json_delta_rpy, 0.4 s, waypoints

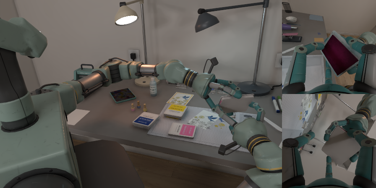R 614 34 910, 34 94 -2, 2 1 100, 100, tips 0 -50 147, 53 31 146, -54 31 146. L 637 56 953, 52 -80 -29, -52 -57 64, 72, tips 0 57 146, 20 -12 143, -44 -28 146. Camera 128 -442 1309, 30 85 -43, 92 -37 -8

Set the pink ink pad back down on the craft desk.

{"right": {"position": {"x": -0.8, "y": -1.1, "z": -0.2}, "rotation": {"roll": 0.2, "pitch": 0.2, "yaw": 0.2}, "grip": 0.62, "thumb": {"thumb_x": 0.0, "thumb_y": -26.7, "thumb_z": -0.2}, "index": {"index_x": -32.7, "index_y": 7.0, "index_z": 2.4}, "middle": {"middle_x": 31.0, "middle_y": 1.8, "middle_z": 3.2}}, "left": {"position": {"x": 0.6, "y": 1.1, "z": 1.1}, "rotation": {"roll": 0.0, "pitch": -0.4, "yaw": 0.0}, "grip": 0.40, "thumb": {"thumb_x": 0.0, "thumb_y": -18.9, "thumb_z": -1.0}, "index": {"index_x": -0.1, "index_y": -0.1, "index_z": 0.1}, "middle": {"middle_x": 20.2, "middle_y": 24.9, "middle_z": -6.0}}}
